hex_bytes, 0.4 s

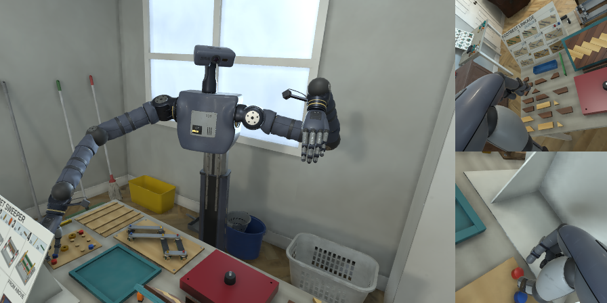R -583 673 793, 0 100 -1, -14 -1 -99, 12, tips 15 28 125, 16 65 125, 6 44 74, -10 40 66, -21 39 59. L 264 248 811, 0 100 0, 27 0 96, 96, tips 15 12 123, 21 -106 124, 4 -106 125, -13 -107 122, -28 -104 102. Base. Camera 718, 2 30 95, 100 -6 0

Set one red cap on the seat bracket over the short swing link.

7FC7F690E81A7E17FEE08800800800800800800800800800800800800800800800800800800800800800000800800800800800800800800800800800800800800800800800800
